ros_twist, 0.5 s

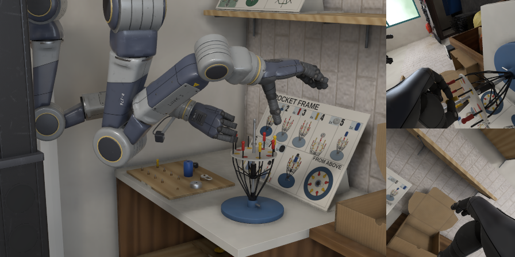R 380 -359 377, 57 -9 -82, 81 -14 58, 96, tips 15 -12 123, 21 106 124, 4 106 125, -13 107 122, -28 104 102. L 488 -61 219, 89 -23 -40, 29 95 9, 0, tips 17 -36 106, 19 -54 108, 7 -44 67, -10 -42 59, -21 -40 54. Base. Camera -487 -1110 597, 60 76 -24, 78 -62 0

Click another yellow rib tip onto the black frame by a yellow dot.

right_twist: {linear: {x: 0.000, y: 0.000, z: 0.000}, angular: {x: 0.00, y: 0.00, z: 0.00}}
right_gripper: {position: 0.096}
right_thumb: {thumb_x: 0.000, thumb_y: 0.000, thumb_z: 0.000}
right_index: {index_x: 0.000, index_y: 0.000, index_z: 0.000}
right_middle: {middle_x: 0.000, middle_y: 0.000, middle_z: 0.000}
right_ring: {ring_x: 0.000, ring_y: 0.000, ring_z: 0.000}
right_little: {little_x: 0.000, little_y: 0.000, little_z: 0.000}
left_twist: {linear: {x: 0.000, y: 0.000, z: -0.009}, angular: {x: 0.00, y: 0.00, z: 0.00}}
left_gripper: {position: 0.000}
left_thumb: {thumb_x: 0.000, thumb_y: 0.000, thumb_z: 0.000}
left_index: {index_x: 0.000, index_y: 0.000, index_z: 0.000}
left_middle: {middle_x: 0.000, middle_y: 0.000, middle_z: 0.000}
left_ring: {ring_x: 0.000, ring_y: 0.000, ring_z: 0.000}
left_little: {little_x: 0.000, little_y: 0.000, little_z: 0.000}
cmd_vel: {linear: {x: 0.000, y: 0.000}, angular: {z: 0.000}}
